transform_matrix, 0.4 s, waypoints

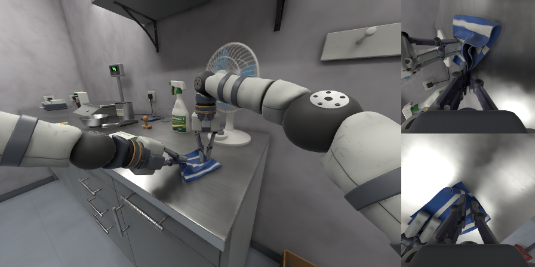R 556 -122 932, 0 0 -100, -24 -97 0, 8. L 546 -32 935, 55 -67 -49, -24 43 -87, 3. Camera 164 -20 1160, 92 -20 -34, -21 -98 0
right matrix: 0.971 -0.238 0.001 0.556 -0.238 -0.971 0.002 -0.122 0.001 -0.002 -1.000 0.932; gripper: 0.008
left matrix: -0.796 -0.245 0.553 0.546 -0.600 0.432 -0.673 -0.032 -0.074 -0.868 -0.491 0.935; gripper: 0.003

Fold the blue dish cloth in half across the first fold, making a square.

right matrix: 0.998 -0.036 -0.054 0.547 -0.036 -0.999 -0.001 -0.119 -0.054 0.003 -0.999 0.964; gripper: 0.023
left matrix: -0.796 -0.245 0.553 0.546 -0.600 0.434 -0.672 -0.031 -0.076 -0.867 -0.492 0.936; gripper: 0.000
